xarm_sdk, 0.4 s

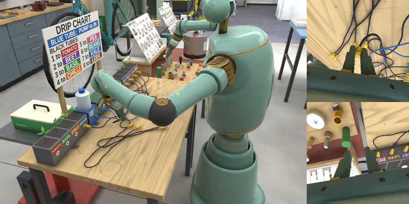R 456 -360 155, 42 1 -91, 0 100 1, 30. L 485 338 100, -18 -30 -94, 86 -51 0, 13. Base. Camera 75 1173 692, 26 -83 -49, -96 -29 -2
right.set_servo_cartesian([455.8, -360.4, 155.3, 179.5, 25.0, 179.6])
right.set_gripper_position(229)
left.set_servo_cartesian([485.5, 338.0, 100.1, 179.9, 20.6, 59.2])
left.set_gripper_position(98)
base.move(0.0, 0.0, 0.0)

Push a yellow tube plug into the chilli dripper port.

right.set_servo_cartesian([455.8, -360.6, 155.3, 179.5, 25.0, 179.6])
left.set_servo_cartesian([530.3, 386.5, 99.6, 179.7, 21.7, 101.1])
left.set_gripper_position(0)
base.move(0.1, 0.0, 0.0)
